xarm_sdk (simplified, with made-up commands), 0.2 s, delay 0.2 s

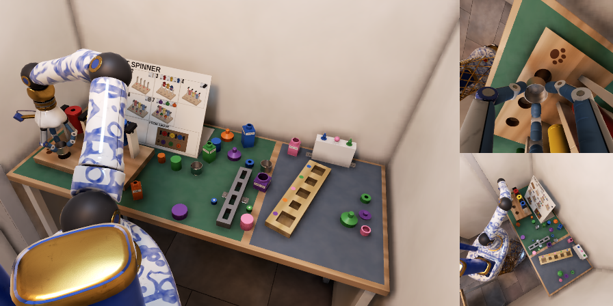R 574 91 92, 0 1 -100, 75 -66 -1, 36, tips 0 -27 146, 22 12 146, -23 13 146. Base. Camera -436 -75 838, 69 -31 -66, -38 -93 5
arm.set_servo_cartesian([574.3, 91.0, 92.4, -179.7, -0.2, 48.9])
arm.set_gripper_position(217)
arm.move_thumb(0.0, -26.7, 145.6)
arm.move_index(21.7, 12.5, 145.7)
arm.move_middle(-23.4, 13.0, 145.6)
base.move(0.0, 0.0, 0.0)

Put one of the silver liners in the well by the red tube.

arm.set_servo_cartesian([586.0, 97.9, 77.8, -180.1, -0.8, 48.2])
arm.set_gripper_position(130)
arm.move_thumb(0.0, -22.0, 143.9)
arm.move_index(14.0, 8.2, 142.2)
arm.move_middle(-16.1, 9.7, 143.2)
base.move(0.0, 0.1, 0.0)
